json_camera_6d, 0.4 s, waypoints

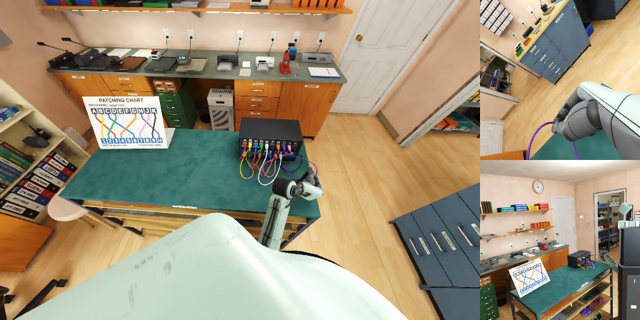R 351 83 762, 42 -44 79, 66 75 7, 0, tips 21 48 149, 24 62 150, 8 54 76, -14 51 68. Base. Head 59 52. Camera 1606, 0 -62 -79
{"arm": {"position": [0.351, 0.083, 0.762], "rotation": [0.621, -0.495, -0.608, 0.660, 0.748, 0.066], "gripper": 0.000, "thumb": [0.021, 0.048, 0.149], "index": [0.024, 0.062, 0.150], "middle": [0.008, 0.054, 0.076], "ring": [-0.014, 0.051, 0.068]}, "base": [0.000, 0.000, 0.000], "head": [1.030, 0.907]}

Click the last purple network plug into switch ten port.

{"arm": {"position": [0.346, 0.075, 0.736], "rotation": [0.561, -0.588, -0.582, 0.766, 0.636, 0.095], "gripper": 0.000, "thumb": [0.021, 0.062, 0.144], "index": [0.025, 0.048, 0.145], "middle": [0.008, 0.054, 0.076], "ring": [-0.014, 0.052, 0.068]}, "base": [0.000, 0.000, 0.000], "head": [1.029, 0.907]}
